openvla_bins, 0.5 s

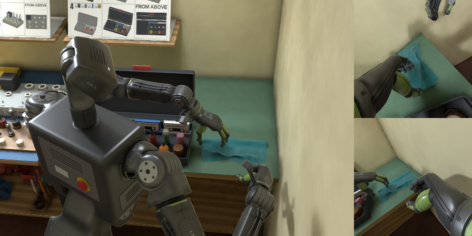R 228 182 1421, -43 2 90, 83 -38 41, 32, tips 15 23 124, 21 71 125, 4 71 125, -13 71 121, -28 73 109. L 129 92 1601, 6 78 62, -99 -4 15, 66, tips 15 -6 124, 21 -87 125, 4 -87 125, -12 -88 122, -28 -90 109. Base. Camera 1953, -4 -77 -63

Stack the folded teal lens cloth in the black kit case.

128 128 128 128 128 128 86 128 128 128 128 128 128 128 128 128 128 128 128 128 128 128 124 130 134 134 125 132 155 128 125 128 128 131 128 128 130 128 128 131 128 128 131 129 128 128 128
